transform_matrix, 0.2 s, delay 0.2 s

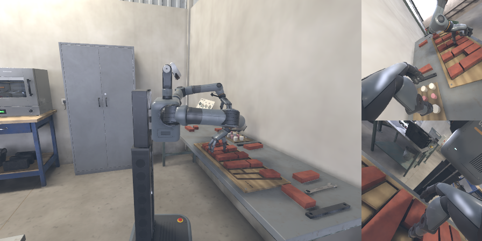R 394 1 63, -1 2 -100, -97 -26 0, 79, tips 17 0 125, 28 94 125, 6 95 125, -14 43 56. L 540 414 243, 0 0 -100, -54 84 0, 63, tips 17 -7 124, 27 -87 125, 6 -86 125, -13 -40 66. Base. Camera 98 -1181 530, 3 97 -22, 100 -3 1
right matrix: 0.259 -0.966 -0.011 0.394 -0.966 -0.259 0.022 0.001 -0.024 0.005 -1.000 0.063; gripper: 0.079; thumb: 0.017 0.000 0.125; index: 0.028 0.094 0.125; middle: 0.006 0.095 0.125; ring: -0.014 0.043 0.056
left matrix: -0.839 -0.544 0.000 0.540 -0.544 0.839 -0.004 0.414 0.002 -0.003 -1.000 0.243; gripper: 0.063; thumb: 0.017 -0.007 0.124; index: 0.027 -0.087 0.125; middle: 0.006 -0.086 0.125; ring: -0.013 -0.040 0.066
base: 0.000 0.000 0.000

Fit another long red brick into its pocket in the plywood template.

right matrix: 0.285 -0.959 -0.015 0.398 -0.959 -0.285 0.008 -0.018 -0.012 0.012 -1.000 0.136; gripper: 0.083; thumb: 0.017 -0.003 0.124; index: 0.028 0.096 0.125; middle: 0.006 0.097 0.125; ring: -0.013 0.041 0.063
left matrix: -0.444 -0.896 -0.005 0.601 -0.896 0.444 -0.009 0.474 0.011 0.001 -1.000 0.203; gripper: 0.062; index: 0.027 -0.086 0.124; middle: 0.006 -0.087 0.125; ring: -0.013 -0.040 0.067
